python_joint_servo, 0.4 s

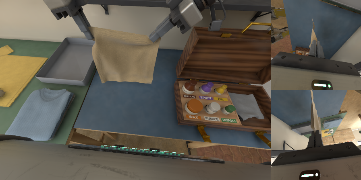R joints 131 34 -129 105 -26 42 126, 429 -25 297, 1 64 -76, -100 2 0, 2. L joints 105 51 -87 103 109 -92 -36, 430 184 292, 0 -21 -98, 100 0 0, 2. Torso joints 427. Base. Head 5 58. Camera 109 6 485, 53 5 -85, 9 -100 0
right.servo_j([2.287, 0.585, -2.245, 1.827, -0.453, 0.728, 2.198])
right.gripper.move(0.002)
left.servo_j([1.825, 0.892, -1.518, 1.793, 1.910, -1.604, -0.632])
left.gripper.move(0.002)
torso.move(0.427)
base.move(0.000, 0.000, 0.000)
head.move(0.087, 1.011)

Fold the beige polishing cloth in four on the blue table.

right.servo_j([2.300, 0.581, -2.252, 1.845, -0.458, 0.719, 2.211])
right.gripper.move(0.000)
left.servo_j([1.827, 0.902, -1.518, 1.813, 1.907, -1.608, -0.623])
left.gripper.move(0.000)
